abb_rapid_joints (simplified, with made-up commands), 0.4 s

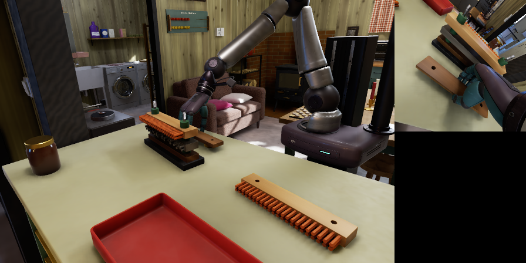R joints 81 22 47 112 23 27 -64, 451 -219 983, 0 0 -100, 99 10 0, 37, tips 15 21 124, 21 73 126, 4 72 125, -13 70 122, -28 68 110. Torso joints 655. Base. Camera 916 449 1294, -54 -77 -35, -81 59 -4
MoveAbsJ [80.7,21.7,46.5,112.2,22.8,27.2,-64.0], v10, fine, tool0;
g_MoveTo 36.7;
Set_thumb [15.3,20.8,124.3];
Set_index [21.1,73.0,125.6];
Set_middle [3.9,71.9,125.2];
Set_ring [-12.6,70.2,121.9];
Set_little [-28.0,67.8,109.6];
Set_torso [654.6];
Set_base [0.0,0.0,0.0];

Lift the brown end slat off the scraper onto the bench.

MoveAbsJ [80.9,20.7,46.7,111.8,23.0,28.4,-63.6], v20, fine, tool0;
g_MoveTo 53.3;
Set_thumb [15.7,10.3,124.6];
Set_index [21.1,83.8,125.7];
Set_middle [3.8,82.4,125.3];
Set_ring [-12.7,82.5,122.0];
Set_little [-28.0,83.1,109.6];
Set_base [0.1,0.0,0.0];
